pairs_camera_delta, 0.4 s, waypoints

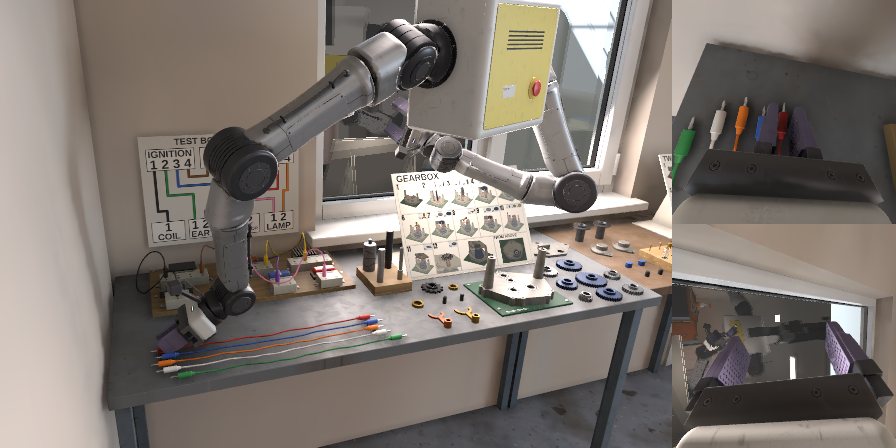R 159 -289 1435, -73 -63 26, 12 -49 -86, 94. L -354 247 1112, -80 59 -8, -33 -34 88, 17. Base. Camera 1411, 3 -94 -35

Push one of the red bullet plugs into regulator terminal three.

R: position x=+0 y=+0 z=+0 | L: position x=+0 y=+1 z=+0 rotation rx=+0.0 ry=-0.3 rz=-0.1 grip=-17 | base forward=+0 left=+0 turn_left=+0.0
